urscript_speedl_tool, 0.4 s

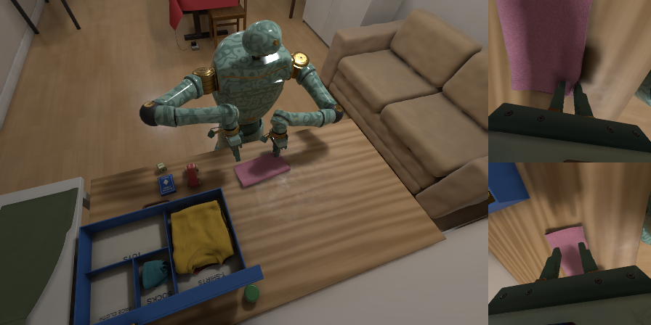R -4 816 563, 19 93 -31, -27 35 90, 34. L 193 900 646, 4 99 -14, -30 15 94, 17. Base. Camera 1677, 3 84 54, 100 -4 0

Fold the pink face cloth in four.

speedl(in_tool([0.000, 0.000, 0.000, 0.00, 0.00, 0.00]), a=5) # right
rq_move(176) # right
speedl(in_tool([0.001, 0.000, 0.002, 0.00, 0.00, 0.00]), a=5) # left
rq_move(239) # left
set_base([0.000, 0.000, 0.000])
